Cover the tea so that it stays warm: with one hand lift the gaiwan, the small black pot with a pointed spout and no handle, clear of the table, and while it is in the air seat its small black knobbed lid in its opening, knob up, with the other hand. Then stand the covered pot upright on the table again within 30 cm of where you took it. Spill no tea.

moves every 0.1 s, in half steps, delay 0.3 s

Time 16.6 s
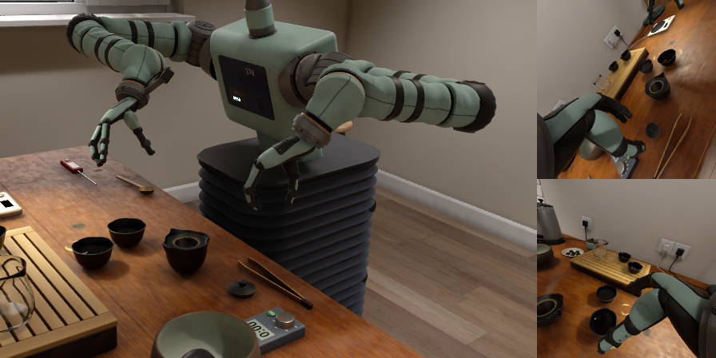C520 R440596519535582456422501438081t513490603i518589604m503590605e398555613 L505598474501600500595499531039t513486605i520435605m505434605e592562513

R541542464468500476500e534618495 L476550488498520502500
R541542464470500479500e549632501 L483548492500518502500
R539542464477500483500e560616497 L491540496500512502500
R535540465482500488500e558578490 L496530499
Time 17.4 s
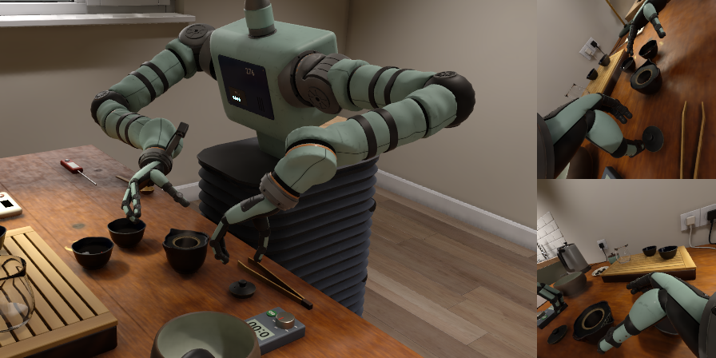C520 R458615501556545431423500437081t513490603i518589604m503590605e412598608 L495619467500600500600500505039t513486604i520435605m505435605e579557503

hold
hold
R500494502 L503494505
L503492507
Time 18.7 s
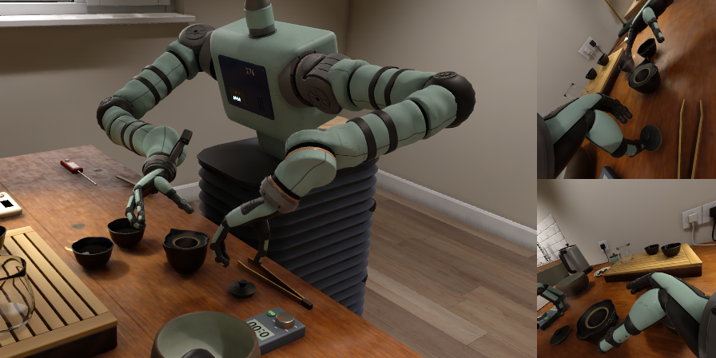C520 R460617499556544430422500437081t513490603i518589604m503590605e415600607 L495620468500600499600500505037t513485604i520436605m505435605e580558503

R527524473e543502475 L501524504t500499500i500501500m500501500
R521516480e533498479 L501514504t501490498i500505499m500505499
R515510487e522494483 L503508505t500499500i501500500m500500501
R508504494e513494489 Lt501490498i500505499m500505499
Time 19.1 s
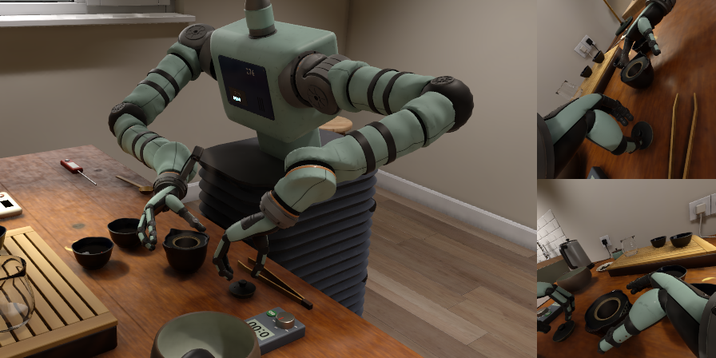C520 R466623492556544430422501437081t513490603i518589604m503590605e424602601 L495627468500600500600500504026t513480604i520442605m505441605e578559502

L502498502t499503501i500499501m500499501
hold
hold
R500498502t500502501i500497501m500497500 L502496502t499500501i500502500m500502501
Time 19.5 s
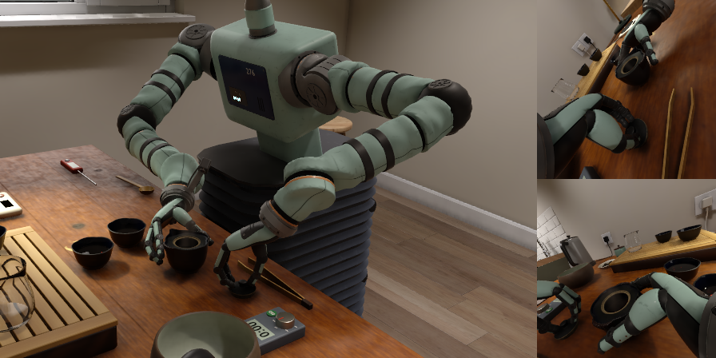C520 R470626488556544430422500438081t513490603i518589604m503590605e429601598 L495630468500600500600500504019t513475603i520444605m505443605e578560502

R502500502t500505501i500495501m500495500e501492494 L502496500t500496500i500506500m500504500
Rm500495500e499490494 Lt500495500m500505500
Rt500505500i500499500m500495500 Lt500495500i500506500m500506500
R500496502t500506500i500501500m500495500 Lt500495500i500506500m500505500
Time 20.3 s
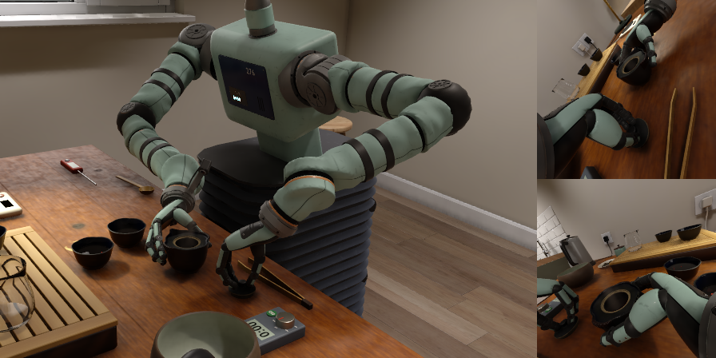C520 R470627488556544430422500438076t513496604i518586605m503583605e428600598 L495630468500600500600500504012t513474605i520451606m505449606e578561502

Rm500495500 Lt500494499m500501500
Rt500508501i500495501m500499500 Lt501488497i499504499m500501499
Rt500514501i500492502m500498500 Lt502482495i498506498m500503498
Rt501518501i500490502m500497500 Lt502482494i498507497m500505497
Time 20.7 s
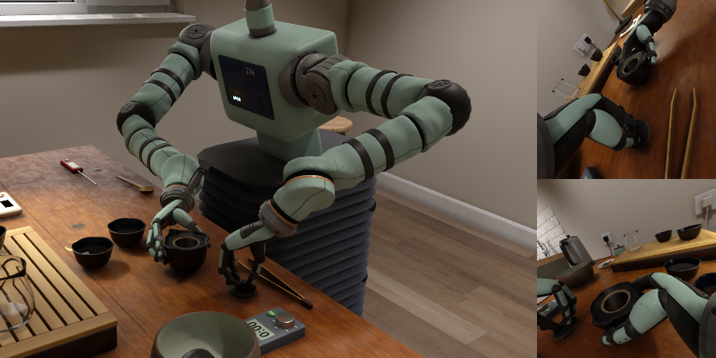C520 R470627488556544430422500438073t513496604i518587605m504577605e428600597 L495630468500600500600500504008t513476605i521456606m505455605e578561502

Rm500495500 Li497509496
Rt501516501m500494500
Li497509497m499506498
L501494504
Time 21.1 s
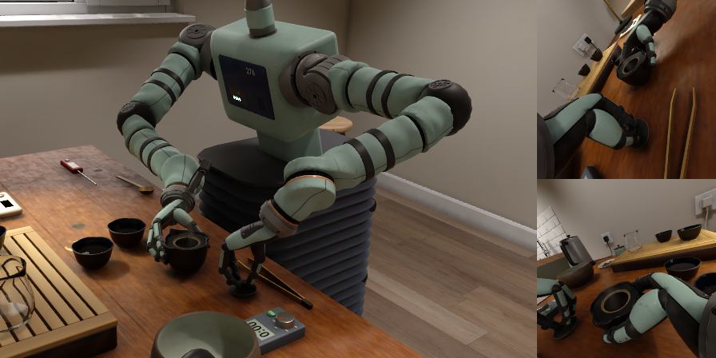C520 R470627488556544430422500438069t512499604i518584606m503577605e428600597 L495629468500600500600500504006t513473605i521455606m506455605e578561502

L501472504
R500494502 L498444508
R501486504 L492418517
R501474506e500502500 L484402527500498500500
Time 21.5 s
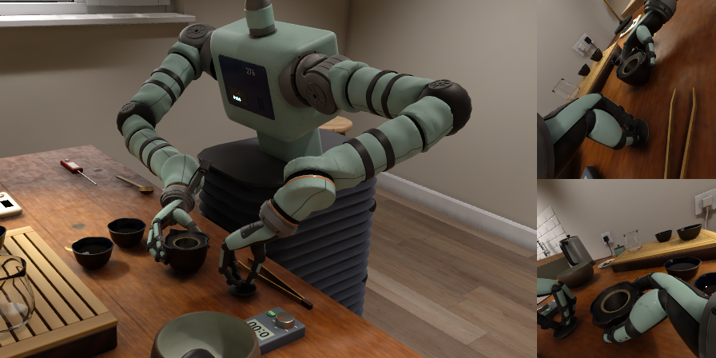C520 R470627488556544430422501438068t512499605i518583606m503577605e428600598 L495629468500600500600500504005t513473605i521456606m506455605e578561502

R498458508e495502503 L473400537
R495444513e485490503 L463406547500498500500
R488434526498502500500e471484510 L455416555500498500500
R481436541498504500500e461488520 L449426562500498500500
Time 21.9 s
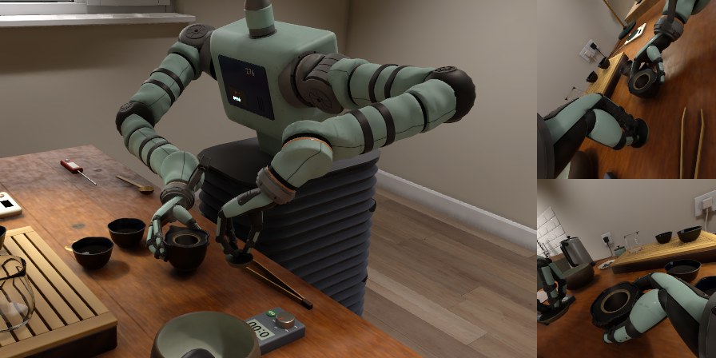C520 R470624488556544430422500438068t512499605i518583606m503577605e428600598 L493614470500600500600500505005t513473604i521456606m505454606e580555504

R473450555498504500500e454500533 L443436569
R469468565498504500500e453510543 L440446575500498500500
R467484566e462524551 L435460578500496500500
R470498561498502500500e477540554 L435474580
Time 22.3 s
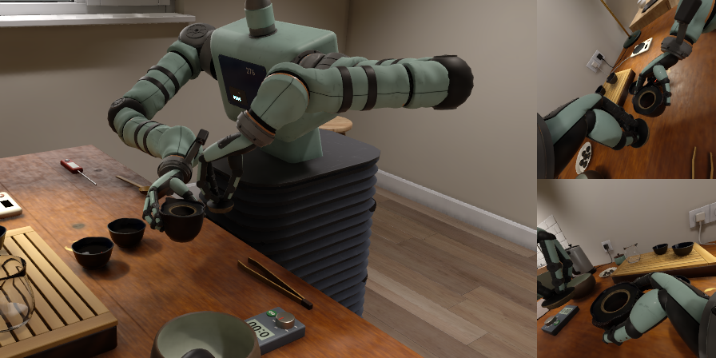C520 R467612493555543429421500439068t512499605i518583606m503577605e421598601 L483595481500600500600500507005t513473604i521456606m505454606e576549503

R477502548t503516500 L434492582502498502500
R484504535 L438512576
R494502519 L455530553
R498498508 L476540532
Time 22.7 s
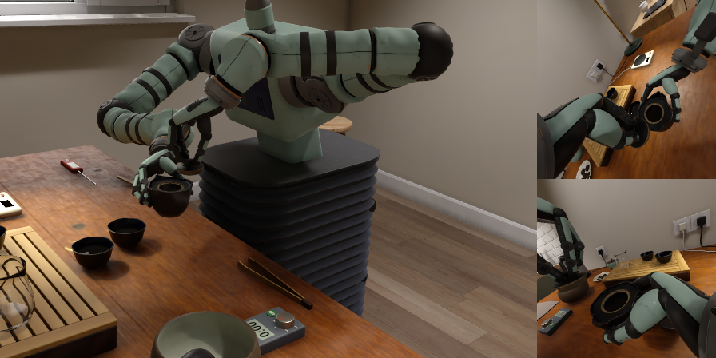C520 R459608507553543427419500441068t512499605i518583606m503577605e413604612 L469587498501600499600499509005t513473604i521456606m505454606e565536502

L493528515
hold
R502496502 L502498502500500500500
hold
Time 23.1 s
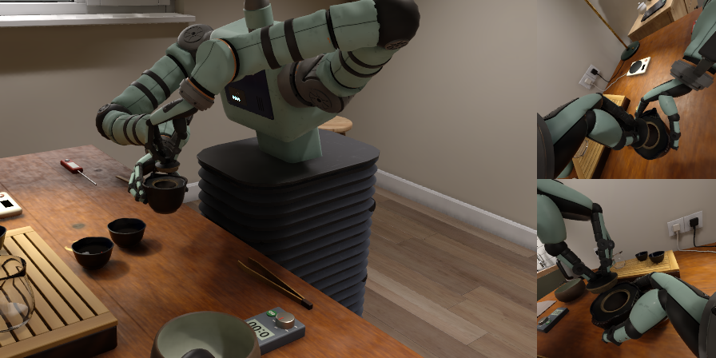C520 R457609511553542427419500441068t513499604i518583606m503577605e411606616 L458593510500600500600500510005t513473604i521456606m505454606e551526503

hold
hold
hold
L500496502
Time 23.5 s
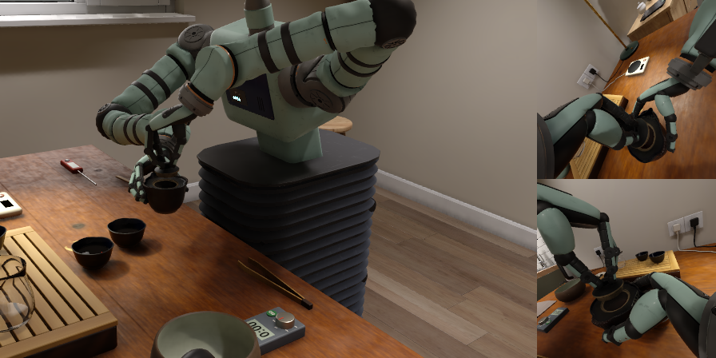C520 R457609511553542427419499441068t513499604i518583606m503577605e411606616 L458595510500600500599500510005t513473604i521456606m505454606e550525503

L500496502
hold
hold
L500504500
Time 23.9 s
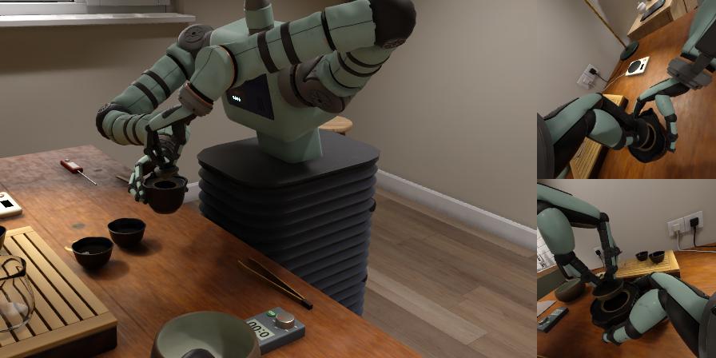C520 R457609511553542427419500441068t513499604i518583606m503577605e411606616 L458595510500600500600500510005t513473604i521456606m505454606e550525503

L500510498
L500512500
L502514502
L500510502
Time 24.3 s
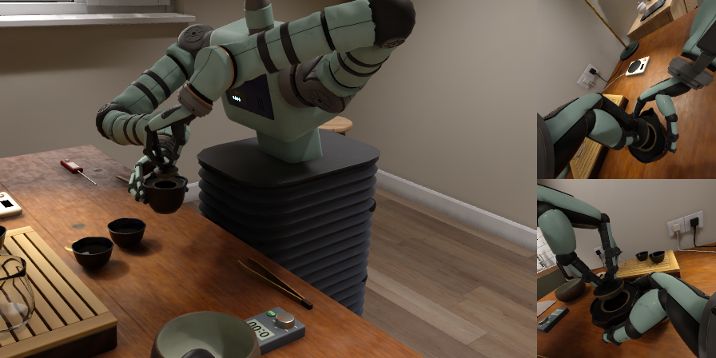C520 R457609511553542427419500441068t513499604i518583606m503577605e411606616 L458595510500600500600500510005t513473604i521456606m505454606e550525503

L500506502
L502502500
L503498503
L503496505t503485496i497510496m499507496
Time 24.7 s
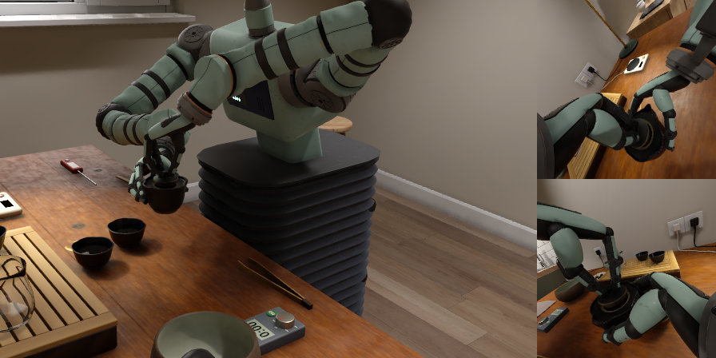C520 R457609511553542427419500441068t513499604i518583606m503577605e411606616 L458599509500600500600500510005t513473604i521456606m505454606e548525503

L503498507
Rt501516501 L501498506
L497498505
L498498502
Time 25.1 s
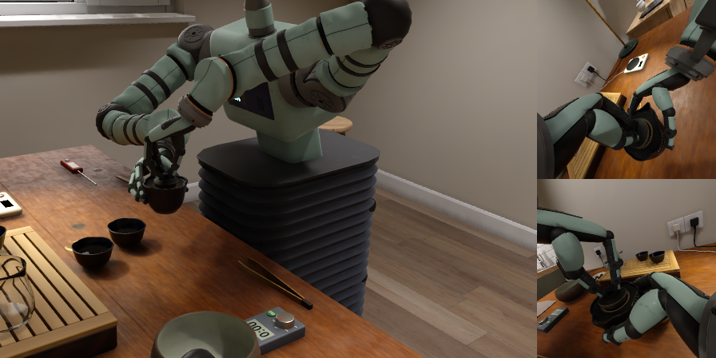C520 R457609511553542427419500441068t513499604i518583606m503577605e411606616 L458599509500600500600500510005t513473605i521456606m505455605e548526503

L500498500
L502502502
L503504503
L502502502
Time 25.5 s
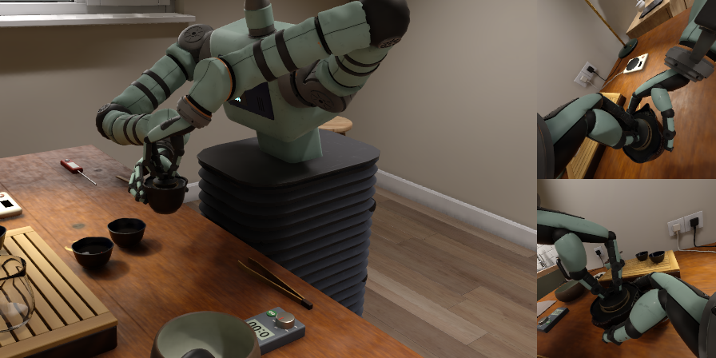C520 R457609511553542427419500441068t512499605i518583606m503577605e411606616 L458600509500600500600500510005t513473605i521456606m505455605e548525503

L501498504
hold
hold
L502498502t502488496i497507497m500504498
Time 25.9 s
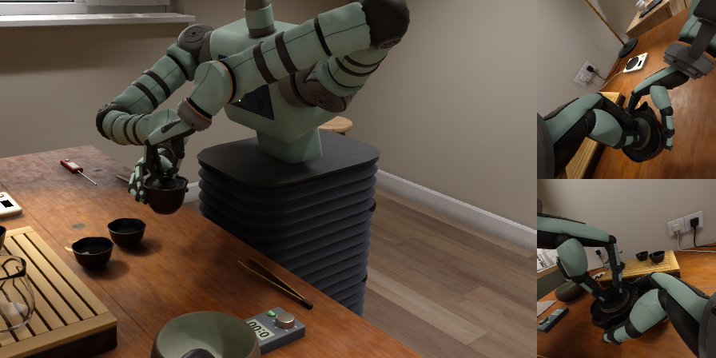C520 R457609511553542427419500441068t513500605i518583606m503577605e411606616 L458601509500600500600500510004t513473605i521456606m505455605e547526503

Lt501496499i499502499m500501499
Lt500501500i500499500m500499500
Lt500501500m500499500
L499498504t500502500i500499500m500498500
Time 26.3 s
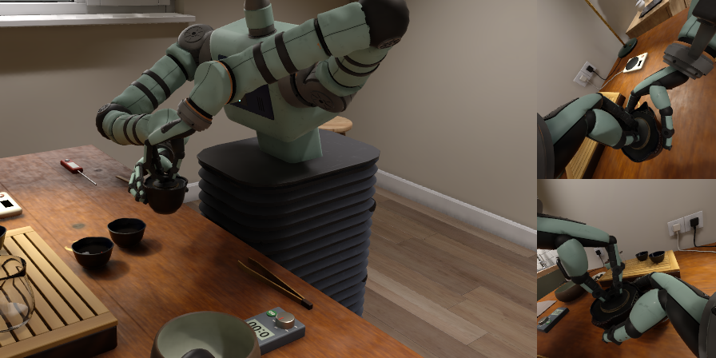C520 R457609511553542427419500441068t512500605i518583606m503577606e411606616 L458601509500600500600500510005t513473605i521456606m505455605e547526503

L501496504t500502500i500498500m500498500
L502482502t500505500i500493500m500494500
R502496500 L504464499t500508499i500485500m500489500
R508494492 L514446493t500512499i499486499m500484500
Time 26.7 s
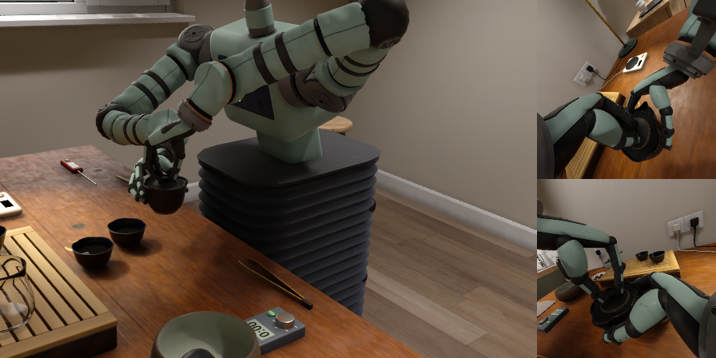C520 R457609511553542427419500441068t512500605i518583606m503577606e411606616 L458601509500600500600500510009t513475605i521455606m505453605e547526503

R515494479 L526434485t500512499i499484499m500484500
R521496462 L539440472t500507500
R528498451500498500500e529482455 L552454461i500493500m501495500
R533504444500496500500e531478452 L559470456
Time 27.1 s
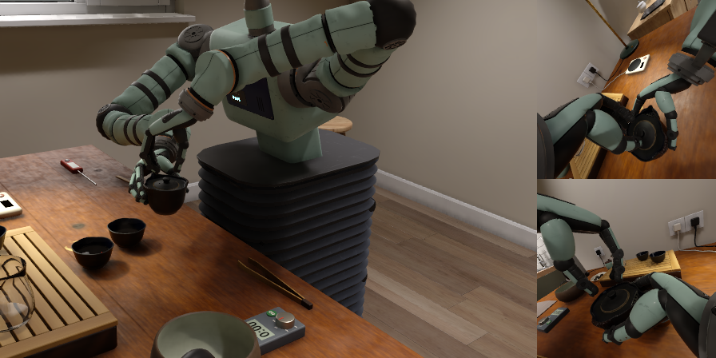C520 R458609510553542427419500441068t512500605i518583606m503577606e412606615 L459594508500600500599500510027t512483605i521443606m505443605e552526503

R534514442500496500500e541482454 L559484458
R528532449500496500500e543492463 L549490466
R521546462500496500500e541502474 L534494475
R513552478e534512485 L517496487
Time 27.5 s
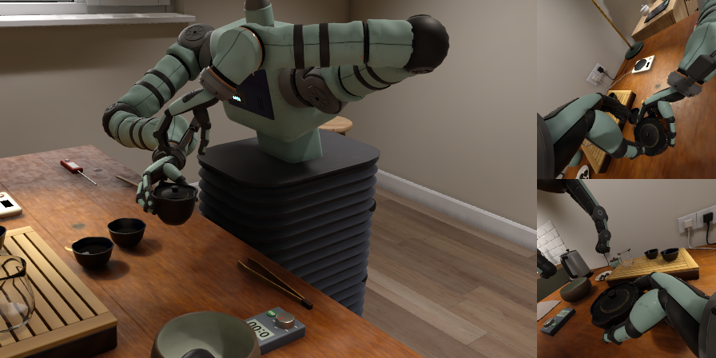C520 R464610499555542428420500440068t512500605i518583606m503577606e419603606 L470585500499600500600501510045t512490605i520432605m505432605e567537502

R509550490e523508491 L506496499
R503538497e512500492
R500524502e507498495
R501510504e504498499
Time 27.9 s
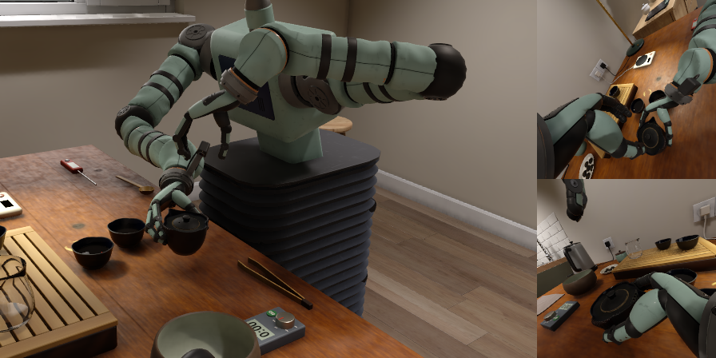C520 R469620489557543429422500438068t512500605i518583606m503577606e427603600 L477584493500600500600500510045t512490605i520432605m506432605e573546502

hold
hold
R502498502
hold
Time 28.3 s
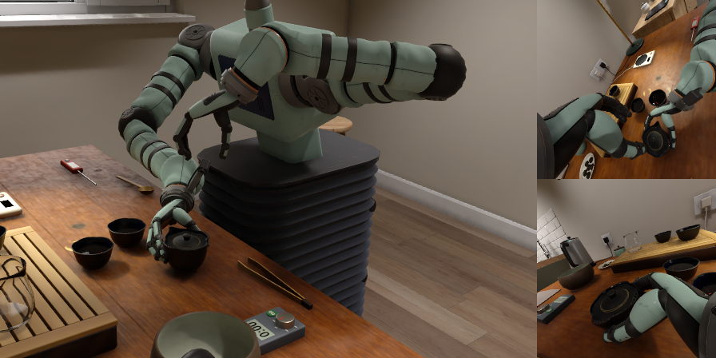C520 R469627488556542429422500438068t513500605i518583606m503577606e429604599 L477584493500600500600500510045t512490605i520432605m506432605e573546502

R502498502t500514500i500492501m500495499
Rt500507501i500496501m500501500
R502498502t500496500i500503500m500508500
Rt500490499i500505499m500511500
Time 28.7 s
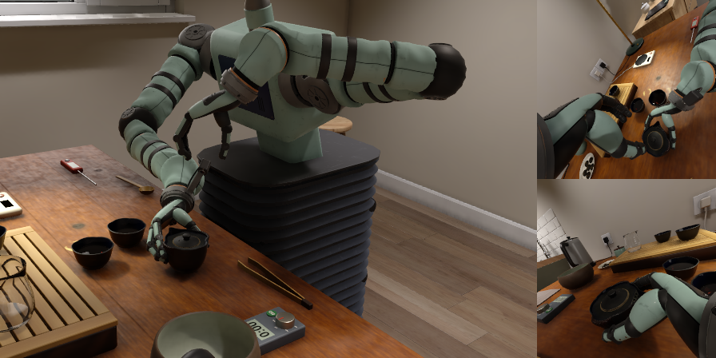C520 R469627488556543429422500438068t513500605i518583606m504577606e429604599 L477584493500600500600500510045t512490605i520432605m506432605e573546502

R500498502t500489498i500505499m500510500
Ri500504498
R499492506t500497499i500502499
R490482518
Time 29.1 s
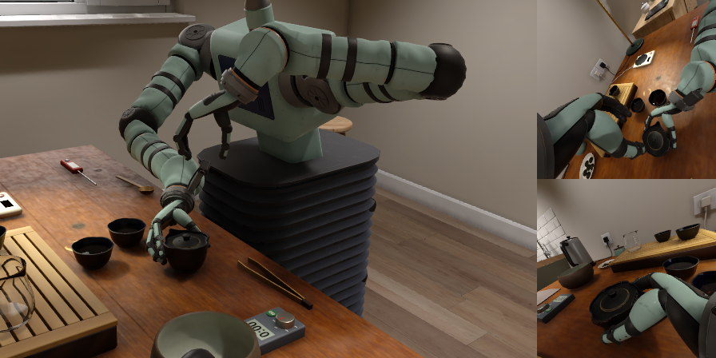C520 R470627488556543429422500438077t513496605i518587605m504584606e429604599 L477584493500600500600500510045t512490605i520432605m506432605e573546502

R476468532
R466452543t500501500i500502499e442484528
R457438552e431474534
R457430554e436478537
